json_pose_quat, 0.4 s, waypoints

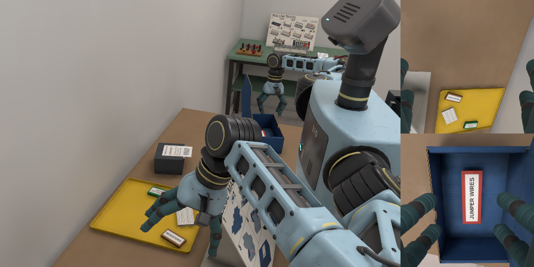R 119 -646 176, 0 7 -100, 100 10 1, 57, tips 19 -37 130, 19 36 131, -19 36 131, -19 -36 131. L 389 247 330, 35 1 -94, 94 0 35, 112, tips 18 66 131, 19 -65 131, -19 -66 131, -19 66 131. Base. Camera 335 701 795, 5 -87 -49, -100 -8 4
{"right": {"position": [0.119, -0.646, 0.176], "rotation": [0.023, -0.671, -0.741, -0.025], "gripper": 0.057, "thumb": [0.019, -0.037, 0.130], "index": [0.019, 0.036, 0.131], "middle": [-0.019, 0.036, 0.131], "ring": [-0.019, -0.036, 0.131]}, "left": {"position": [0.389, 0.247, 0.330], "rotation": [0.123, 0.696, 0.695, 0.128], "gripper": 0.112, "thumb": [0.018, 0.066, 0.131], "index": [0.019, -0.065, 0.131], "middle": [-0.019, -0.066, 0.131], "ring": [-0.019, 0.066, 0.131]}, "base": [0.000, 0.000, 0.000]}

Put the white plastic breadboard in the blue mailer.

{"right": {"position": [0.132, -0.535, 0.251], "rotation": [0.090, -0.665, -0.737, -0.080], "index": [0.019, 0.037, 0.131], "middle": [-0.019, 0.037, 0.131], "ring": [-0.019, -0.037, 0.131]}, "left": {"position": [0.389, 0.248, 0.330], "rotation": [0.124, 0.696, 0.695, 0.127], "thumb": [0.018, 0.066, 0.132], "index": [0.019, -0.066, 0.131]}}
